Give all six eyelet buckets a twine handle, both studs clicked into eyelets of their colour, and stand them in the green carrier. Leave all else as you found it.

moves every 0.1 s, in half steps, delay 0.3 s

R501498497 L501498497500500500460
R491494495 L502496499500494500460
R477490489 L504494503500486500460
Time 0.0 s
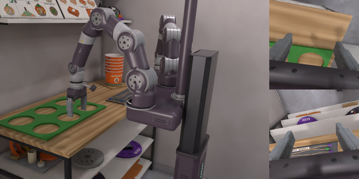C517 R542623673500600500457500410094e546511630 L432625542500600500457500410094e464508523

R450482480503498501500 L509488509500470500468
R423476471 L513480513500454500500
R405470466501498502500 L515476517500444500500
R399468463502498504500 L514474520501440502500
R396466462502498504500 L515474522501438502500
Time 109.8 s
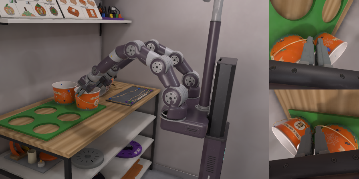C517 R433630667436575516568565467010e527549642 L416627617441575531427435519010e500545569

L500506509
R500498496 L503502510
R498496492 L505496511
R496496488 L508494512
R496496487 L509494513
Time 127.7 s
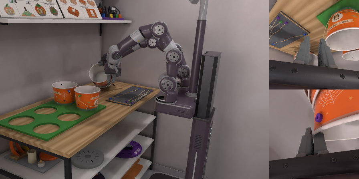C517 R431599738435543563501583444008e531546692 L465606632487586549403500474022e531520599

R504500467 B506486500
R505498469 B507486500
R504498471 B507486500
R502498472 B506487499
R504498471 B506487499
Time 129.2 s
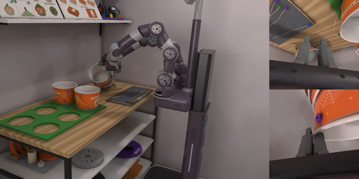C517 R431599738435543563501583444008e531544705 L463606656487586549403500474022e530520623

R503498483 B504492500
R502500486 B504492500
R504498485 B504493500
R503498487 B503494500
R503498487 B503494500
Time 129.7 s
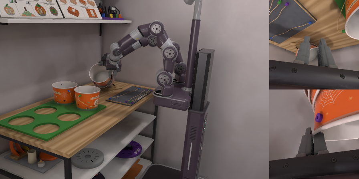C517 R431599739435543563501583444008e531545709 L463606662487586549403500474022e530520629

R503498487 B502495500
R503498492 B502496500
R503498492 B502496500
R503498492 B502496500
R503498496 B501497500
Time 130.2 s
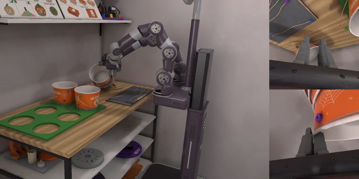C517 R431599739435543563501583444008e531545710 L463606665487586549403500474022e530520633

R504496498
R503496496 B501499500
R503498496
hold
hold
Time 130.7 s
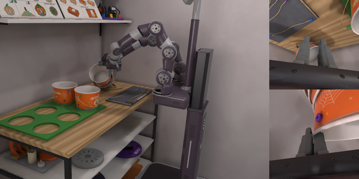C517 R431599739435543563501583444008e531545711 L463606667487586549403500474022e530520634

hold
R504494504498500501500 L503498501500500500540
R504492509494500501500 L503498501500500500540
R506488517487498502500 L503498501500500500540
R508482525484496504500 L503498501500500500533
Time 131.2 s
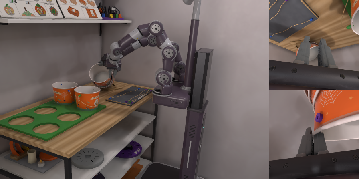C517 R431599739435543563500583444008e531545712 L463606667487586549403500474030e530520634

R508482530484498504500 L503500505
R509482531481498503500 L502504513501500502500
R510486533481498503500 L503508523
R508486534481498503500e509492513 L503512532503500501500e487498509
R508490534483498502500e512484525 L501516542505500502500e489498505
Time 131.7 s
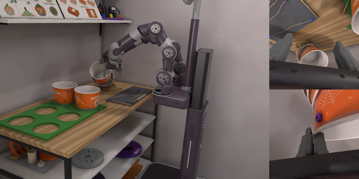C517 R433595745433550555500574432008e535539717 L463606668487586549403500475094e529520635

R506492535483496502500e504488513 L500520549505500502500e480506514
R507494537483496502500e508484525 L500524558505500502500e487506509
R507494537481498503500e504490516 L501528564507500501500e477514520
R508496534481498503500e504500513 L501528571508500503500e472516525
R506496535483498502500 L501530573508500503500
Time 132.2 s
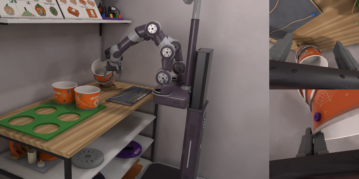C517 R434592754431557544501562421008e538535724 L462612680486584552403500474094e525521638

R507498537483498502500 L501530573508500503500
R506502535483498502500 L500530572508500503500
R507506537483498502500 L500530572508500503500
R504514540483498502500 L499528570508500503500
R503520543484498499500 L498524563507500501500
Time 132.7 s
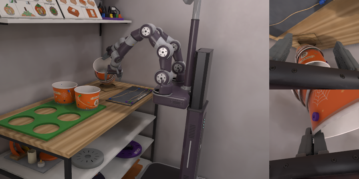C517 R435591763429562533502548412008e539532730 L462621699485581557403500474094e517526646

R503522543484498499500 L497522557505500502500
R502522539482498500500 L497520548505500502500
R502524535485498501500 L499514538
R502524526488498499500 L500508527503500501500
R499520516491500500500 L499504516503500501500
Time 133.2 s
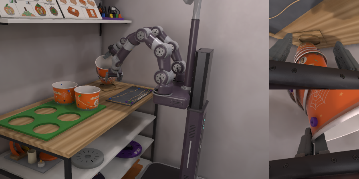C517 R436591773427565521503534406010e539532738 L462628715484578561403500474094e512533654

L499502507
hold
hold
R500514500499498498506
hold
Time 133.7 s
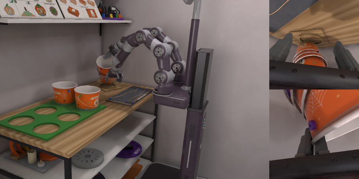C517 R436593777427566517503529404010e538533741 L461630719484577562403500474094e511535656

hold
R501510497499500498506
hold
hold
R502504495
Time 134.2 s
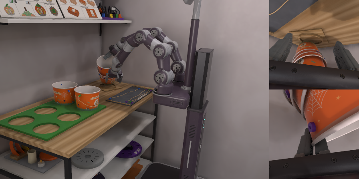C517 R436593777427566517504529404011e538534741 L461630719484577562403500474094e511535656

R501500488
R501496484
R502492477
R502492472
R501494470
R501496470
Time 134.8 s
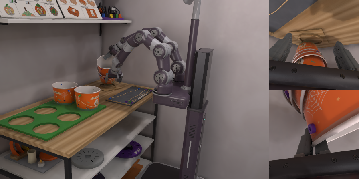C517 R436593776427566517504529404011e539533739 L461630719484577562403500474094e511535656

R501496470 L502498499
R503496470
R503496474
R502498481
R502500490
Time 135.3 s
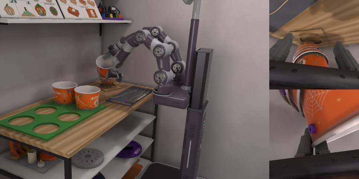C517 R436592768427566517504528404011e540531736 L461630719484577562403500474094e511535656

hold
R501498497
hold
hold
hold
Re500510500 Le498498501
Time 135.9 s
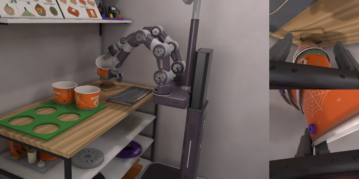C517 R436592765427566517504528404011e540530735 L461630719484577562403500474094e511535656

hold
hold
hold
hold
hold
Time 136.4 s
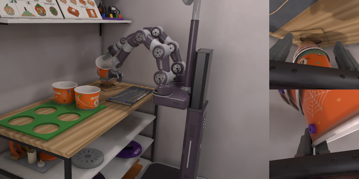C517 R436592765427566517504528404011e540531735 L461630719484577562403500474094e511535656

R504498498504500500500
R504500498510500502500
R503500496513500503500
R504500496513500505500
R505500497513498505500
R504502498514498502500
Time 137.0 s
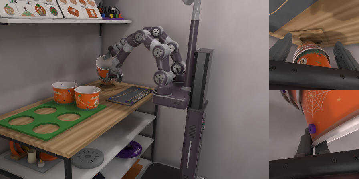C517 R436593764426565521504534406011e541531733 L461630719484577562403500474094e511535656

R504502498514500502500
R503502501514500502500
R504500503513500500500
R503502505513500500500
R502502508512500501500
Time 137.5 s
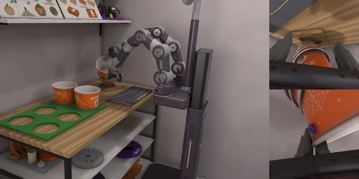C517 R437593764425560527503545411011e542531732 L461630719484577562403500474094e511535656

R503502514509500500500
R503502519
R502502521503500501500
R503500523
R503498523497502499500
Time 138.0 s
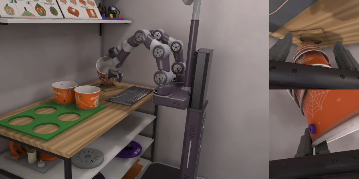C517 R437595768424557533503554416011e543537731 L461630719484577562403500474094e511535656

R502498521494500501500
R501498524494500501500
R501498524493500499500
R503498523493500499500
R503496523491500500500
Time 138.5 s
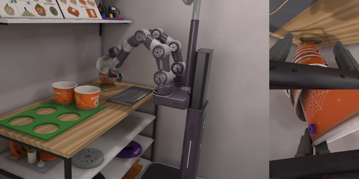C517 R436595774424557532503552414011e540534735 L461630719484577562403500474094e511535656

R501492524491500500500
R502494521491498500500
R501494515492498502500
R500494509
hold
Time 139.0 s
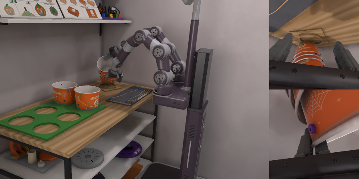C517 R436595780425560528503545411011e538532739 L461630719484577562403500474094e511535656

R502498499
hold
R502498499498500501500
hold
hold
R504498500
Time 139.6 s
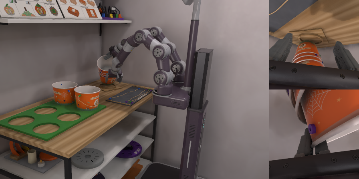C517 R436594782425561526503543410011e538533741 L461630719484577562403500474094e511535656

R505496502498500501500
R504494504494500501500
R506492508491500500500
R506492508489500501500
R505492506489500501500
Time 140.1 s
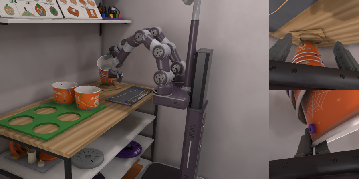C517 R436594782425561525503541409011e538533742 L461630719484577562403500474094e511535656

R504494504491500500500
R503496505491500500500
R502496504489500501500
R502496504489500501500
R502496504491500500500
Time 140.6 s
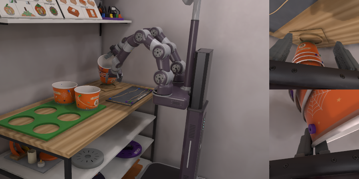C517 R437593785425563519503532405011e539533744 L461630719484577562403500474094e511535656

R501496502491500500500
R502498499488500499500
R503498496488500499500
R503498492491500500500
R504498489491498500500
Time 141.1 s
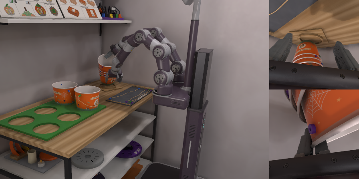C517 R437593786425565513503523403011e538535746 L461630719484577562403500474094e511535656

R503498487490498498500
R503498487488500499500
R502498486489500501500
R502498486491500500500
R503498487493500499500
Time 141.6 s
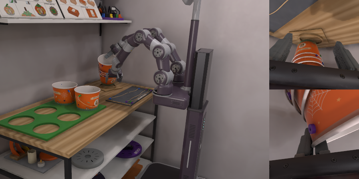C517 R437593784426567506504513401011e538535747 L461630719484577562403500474094e511535656

R503496492496500500500
R502496495
hold
hold
R502498499
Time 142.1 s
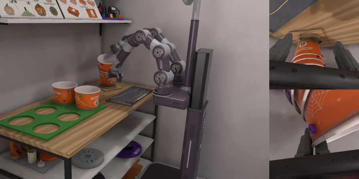C517 R437593781426567501504506400011e538535747 L461630719484577562403500474094e511535656

hold
hold
R502498499
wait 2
R502498499498502501500
R504498498496504502500
R505498497494504501500
R507500496494506501500
R508500498492506502500
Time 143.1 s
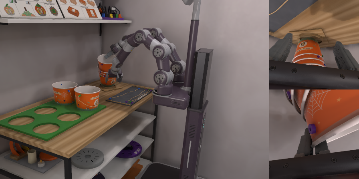C517 R437593781426567501503506400011e538535747 L461630719484577562403500474094e511535656

R510500497492506502500
R508502498492508502500
R506502499491508500500
R505502502491506500500
R506502504489506501500
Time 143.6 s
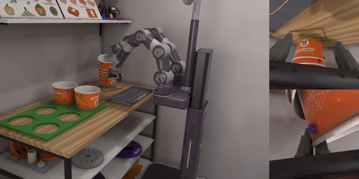C517 R439593781425566501497499400011e539534747 L461630719484577562403500474094e511535656

R506502504489506501500
R506502504491506500500
R505504506491504500500
R504504509491504500500
R502504513489502501500
